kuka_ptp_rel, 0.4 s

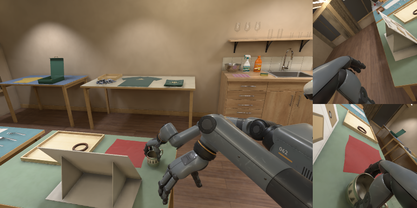R joints 20 74 -22 110 39 -89 83, 567 -459 53, -1 0 -100, 61 -79 -1, 65, tips 16 7 124, 27 87 125, 6 89 125, -16 82 121. L joints 98 48 -61 90 -107 91 -118, 561 -13 264, 0 0 -100, -100 0 0, 96, tips 17 13 122, 29 -106 123, 6 -107 125, -18 -107 121. Torso joints 532. Base. Camera 712 384 704, -19 -91 -36, -98 22 -3

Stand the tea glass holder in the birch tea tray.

R: PTP_REL {A1 6.36, A2 3.38, A3 3.98, A4 0.65, A5 7.12, A6 -6.95, A7 -3.55}
R: GRIP(50.4)
L: PTP_REL {A1 -0.07, A2 -0.03, A3 -0.05, A4 0.04, A5 -0.06, A6 -0.06, A7 0.05}
SET_torso({t1 0.9})
